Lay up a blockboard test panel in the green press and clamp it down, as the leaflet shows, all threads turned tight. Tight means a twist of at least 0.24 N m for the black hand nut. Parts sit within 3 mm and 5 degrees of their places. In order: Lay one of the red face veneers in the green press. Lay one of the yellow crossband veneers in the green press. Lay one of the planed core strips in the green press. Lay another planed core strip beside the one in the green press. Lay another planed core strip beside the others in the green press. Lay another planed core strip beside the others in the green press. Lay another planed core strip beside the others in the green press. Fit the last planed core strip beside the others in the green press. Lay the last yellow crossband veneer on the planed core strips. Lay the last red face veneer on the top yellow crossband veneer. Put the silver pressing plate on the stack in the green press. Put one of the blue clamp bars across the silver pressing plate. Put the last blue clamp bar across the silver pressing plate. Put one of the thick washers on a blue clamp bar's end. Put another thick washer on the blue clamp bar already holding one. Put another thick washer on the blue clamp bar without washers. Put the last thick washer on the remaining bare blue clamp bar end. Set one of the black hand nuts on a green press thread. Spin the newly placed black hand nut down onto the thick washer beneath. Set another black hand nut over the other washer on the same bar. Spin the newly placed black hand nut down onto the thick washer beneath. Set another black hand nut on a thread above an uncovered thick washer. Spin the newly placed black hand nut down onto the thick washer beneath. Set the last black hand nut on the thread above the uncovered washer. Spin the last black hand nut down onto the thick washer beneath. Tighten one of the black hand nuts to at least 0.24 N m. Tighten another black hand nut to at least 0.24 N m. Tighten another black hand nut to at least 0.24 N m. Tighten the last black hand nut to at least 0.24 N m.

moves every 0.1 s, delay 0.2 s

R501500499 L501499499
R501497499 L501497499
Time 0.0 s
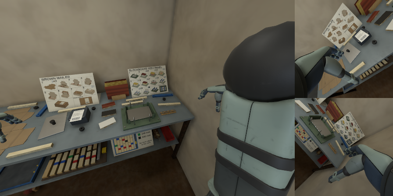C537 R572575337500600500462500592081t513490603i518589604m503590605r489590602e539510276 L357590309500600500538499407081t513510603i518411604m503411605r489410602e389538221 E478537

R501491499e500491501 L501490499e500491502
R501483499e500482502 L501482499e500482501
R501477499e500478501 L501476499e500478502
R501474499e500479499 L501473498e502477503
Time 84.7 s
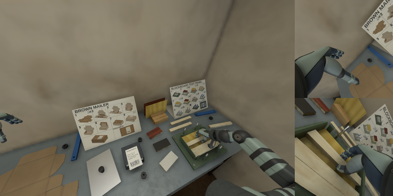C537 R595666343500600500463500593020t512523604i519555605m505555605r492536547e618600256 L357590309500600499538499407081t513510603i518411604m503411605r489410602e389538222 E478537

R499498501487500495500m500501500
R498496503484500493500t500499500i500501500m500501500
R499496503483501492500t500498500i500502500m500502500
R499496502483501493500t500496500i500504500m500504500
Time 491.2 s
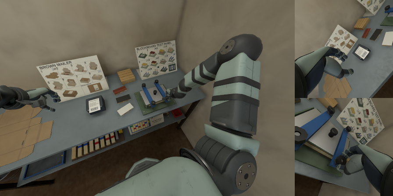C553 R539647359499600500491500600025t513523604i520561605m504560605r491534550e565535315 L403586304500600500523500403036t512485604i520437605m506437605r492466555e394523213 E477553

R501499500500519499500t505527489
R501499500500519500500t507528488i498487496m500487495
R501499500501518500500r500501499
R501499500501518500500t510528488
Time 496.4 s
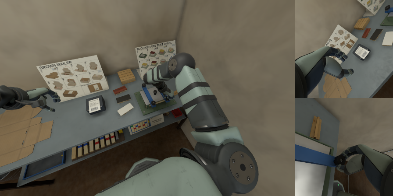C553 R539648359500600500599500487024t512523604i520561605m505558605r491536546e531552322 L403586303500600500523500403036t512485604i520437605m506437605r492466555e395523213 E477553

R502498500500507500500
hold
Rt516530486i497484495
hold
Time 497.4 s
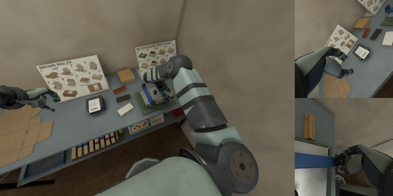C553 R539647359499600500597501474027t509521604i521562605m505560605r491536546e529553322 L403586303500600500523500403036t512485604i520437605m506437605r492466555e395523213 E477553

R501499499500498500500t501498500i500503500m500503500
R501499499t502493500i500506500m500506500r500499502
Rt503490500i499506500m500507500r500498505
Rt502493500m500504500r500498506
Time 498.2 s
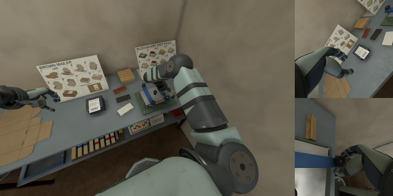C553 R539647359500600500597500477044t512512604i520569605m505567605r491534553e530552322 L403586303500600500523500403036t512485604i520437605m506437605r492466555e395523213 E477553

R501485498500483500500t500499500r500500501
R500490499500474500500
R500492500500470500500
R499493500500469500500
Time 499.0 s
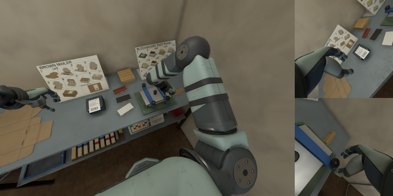C553 R538638360500600499591500542044t513511604i520567605m505568605r491534555e534537317 L403586303500600500523500403036t512485604i520437605m506437605r492466555e395523213 E477553

R498496501500469500500
R498497501501469500500
R498497501500469500500
R497497501500469500500
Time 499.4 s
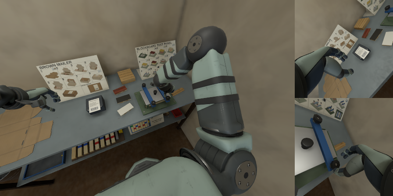C553 R536637361501600500560500580044t513511604i520567605m505568605r491534555e540530314 L403586304500600500523500403036t512485604i520437605m506437605r492466555e395523213 E477553

R497498501500468501500
R498498501500468501500
R498497501500468500500
R497497501500468500500
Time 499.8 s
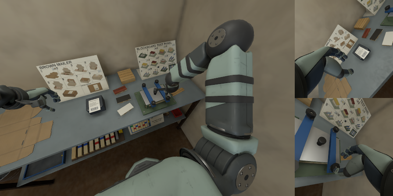C553 R535636361500600500516500599044t513511604i520567605m505568605r491534555e551526311 L403586304500600500523500403036t512485604i520437605m506437605r492466555e395523213 E477553

R497498501500468500500
R496498501500468500500
R496498502500468500500
R496498501500468500500
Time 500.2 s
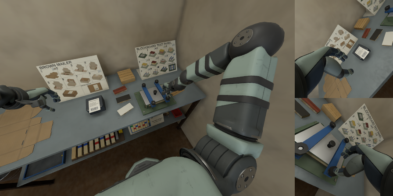C553 R533635363501600501469500595044t513511604i520567605m505568605r491534555e566527309 L403585304500600500523500403036t512485604i520437605m506437605r492466555e394523213 E477553

R497498501500469500500e514511502
R497498501500469500500
R496497501500468500500
R496497501500468500500
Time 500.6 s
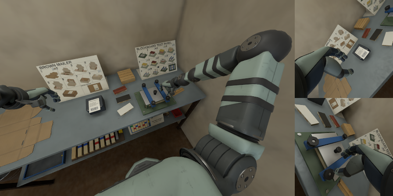C553 R531634364500600501428500570044t513511604i520567605m505568605r491534555e574531309 L403585304500600500523500403036t512485604i520437605m506437605r492466555e394523213 E477553

R496498501500469500500
R496498501500469500500
R495498501499469500500
R495498501499469500500
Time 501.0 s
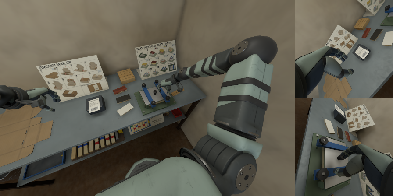C553 R529634365500600501404500528044t513511604i520567605m505568605r491534555e573535312 L403585304500600500523500403036t512485604i520437605m506437605r492466555e394523213 E477553

R495498502500471500500
R495498502500474500500
R496498501500480500500
R498499500500488500500
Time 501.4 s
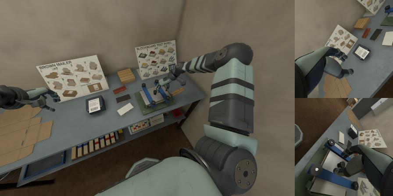C553 R527633366500600501402500482044t513511604i520567605m505568605r491534555e567541318 L403585304500600500523500403036t512485604i520437605m506437605r492466555e394523213 E477553

R499499499500494500500
R500499498500497500500
hold
hold
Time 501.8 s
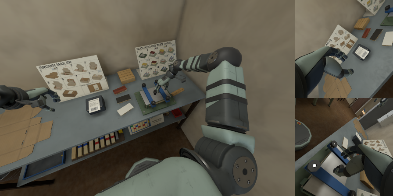C553 R526633366500600501406500466044t513511604i520567605m505568605r491534555e564546320 L403585303500600500523500403036t512485604i520437605m506437605r492466555e395523212 E477553

R500499499 B501500500
B506499500
B516496500
B527494500
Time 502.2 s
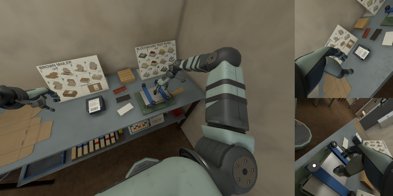C553 R526633367500600501406500465044t513511604i520567605m505568605r491534555e564546320 L403585304500600500523500403036t512485604i520437605m506437605r492466555e394523213 E477553

B536492500
B542490500
B545489500
B544490500
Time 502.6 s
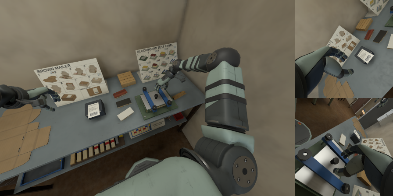C553 R526633367500600501406500465044t513511604i520567605m505568605r491534555e564546319 L403585304500600500523500403036t512485604i520437605m506437605r492466555e395523212 E477553

B539491500
B533493500
B524495500
B513497500
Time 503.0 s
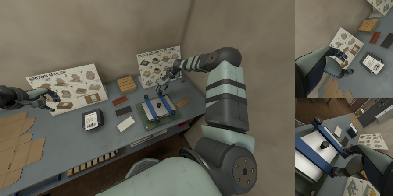C553 R526633366500600500406500465044t513511604i520567605m505568605r491534555e564546317 L404586303500600500523500403036t512485604i520437605m506437605r492466555e395523209 E477553

hold
hold
hold
hold
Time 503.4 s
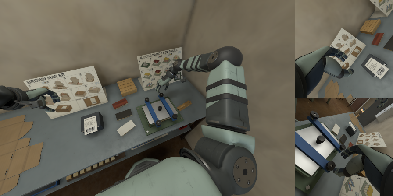C553 R526633366500600500406500465044t513511604i520567605m505568605r491534555e564545319 L404585303500600500523500403036t512485604i520437605m506437605r492466555e395523211 E477553

hold
hold
hold
hold
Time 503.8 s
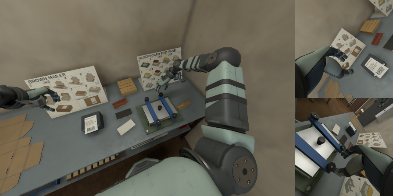C553 R526633367500600500406500465044t513511604i520567605m505568605r491534555e564546320 L403585304500600500523500403036t512485604i520437605m506437605r492466555e395523213 E477553

hold
R500506498
R499513500
R499513501
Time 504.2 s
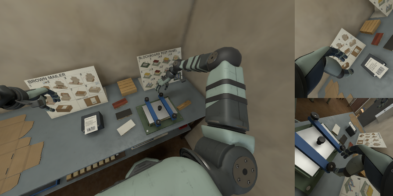C553 R526633367500600501406500465044t513511604i520567605m505568605r491534555e564546321 L403585303500600500523500403036t512485604i520437605m506437605r492466555e394523213 E477553

R499509500 L500500500
R499506499
hold
R500500498
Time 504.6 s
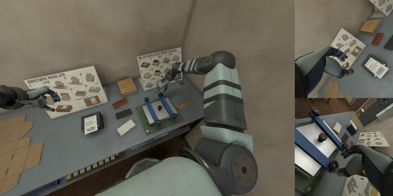C553 R526638367500600500406500465044t513511604i520567605m505568605r491534555e563549321 L403585303500600500523500403036t512485604i520437605m506437605r492466555e395523212 E477553

hold
R501500499
hold
hold
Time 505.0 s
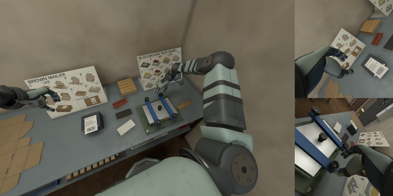C553 R525639367500600501406500465044t513511604i520567605m505568605r491534555e563550322 L403585304500600500523500403036t512485604i520437605m506437605r492466555e395523213 E477553

hold
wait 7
R500498498
R501501500500496500500t500502500i500499500m500499500
R503508503499489500500t500506500i500497500m500497500r500500499
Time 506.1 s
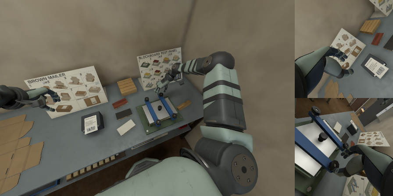C553 R526639367500600501406500465044t513511604i520567605m505568605r491534555e563550322 L403585304500600500523500403036t512485604i520437605m506437605r492466555e395523213 E477553

R503515504499484500500t500501500i500499500m500499500r501500500
R502518503500482500500
R500516500500482500500r500500501
R500508498500482500500
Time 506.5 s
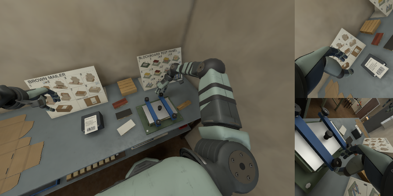C553 R527644369500600500414499449040t513514604i520566605m505566605r492534555e561558324 L403585304500600500523500403036t512485604i520437605m506437605r492466555e394523213 E477553

R500501498500485500500
R500498498500492500500
hold
hold
